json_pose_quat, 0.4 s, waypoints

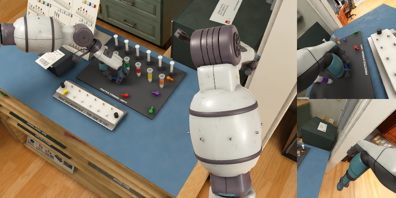R 792 -155 492, 0 0 -100, 100 0 0, 119, tips 21 -14 152, 30 130 154, 6 130 155. L 755 375 33, 2 -3 -100, -60 80 -3, 21, tips 22 -35 153, 34 -77 155, 9 -77 154. Base. Camera 285 -440 1189, 36 44 -82, 76 -65 -2
{"right": {"position": [0.792, -0.155, 0.492], "rotation": [0.002, 0.707, 0.707, 0.000], "gripper": 0.119, "thumb": [0.021, -0.014, 0.152], "index": [0.030, 0.130, 0.154], "middle": [0.006, 0.130, 0.155]}, "left": {"position": [0.755, 0.375, 0.033], "rotation": [0.005, -0.316, 0.949, -0.015], "gripper": 0.021, "thumb": [0.022, -0.035, 0.153], "index": [0.034, -0.077, 0.155], "middle": [0.009, -0.077, 0.154]}, "base": [0.000, 0.000, 0.000]}

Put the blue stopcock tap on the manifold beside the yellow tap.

{"left": {"position": [0.724, 0.380, 0.073], "rotation": [0.005, -0.404, 0.915, -0.015], "gripper": 0.007, "thumb": [0.022, -0.045, 0.151], "index": [0.033, -0.072, 0.154], "middle": [0.009, -0.072, 0.153]}}
